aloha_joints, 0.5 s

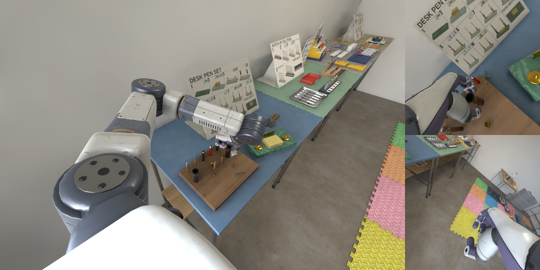R joints 136 76 -126 130 74 -68 56, 470 -300 1012, 0 1 -100, 100 1 0, 11, tips 18 28 107, 18 66 108, 6 43 74, -10 40 66, -21 39 59. L joints 77 60 -91 118 52 -109 135, 469 344 847, 0 -1 -100, -21 -98 0, 36, tips 15 -21 124, 24 -72 126, 6 -73 125, -10 -40 66, -21 -39 59. Torso joints 636. Head 51 43. Camera 102 64 1352, 46 56 -69, 78 -63 0
[1.340, 1.042, -1.597, 2.061, 0.915, -1.896, 2.358, 0.38, 0.015, -0.021, 0.124, 0.024, -0.072, 0.126, 0.006, -0.073, 0.125, -0.010, -0.040, 0.066, -0.021, -0.039, 0.059, 2.375, 1.325, -2.197, 2.263, 1.292, -1.181, 0.978, 0.12, 0.018, 0.028, 0.107, 0.018, 0.066, 0.108, 0.006, 0.043, 0.074, -0.010, 0.040, 0.066, -0.021, 0.039, 0.059, 0.636, 0.888, 0.756]

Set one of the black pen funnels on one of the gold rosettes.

[1.340, 1.042, -1.597, 2.061, 0.916, -1.896, 2.358, 0.02, 0.015, -0.029, 0.124, 0.024, -0.061, 0.126, 0.006, -0.062, 0.125, -0.010, -0.040, 0.066, -0.021, -0.039, 0.059, 2.375, 1.325, -2.197, 2.262, 1.292, -1.181, 0.978, 0.12, 0.018, 0.028, 0.107, 0.018, 0.066, 0.108, 0.006, 0.043, 0.074, -0.010, 0.041, 0.066, -0.021, 0.039, 0.059, 0.636, 0.888, 0.756]
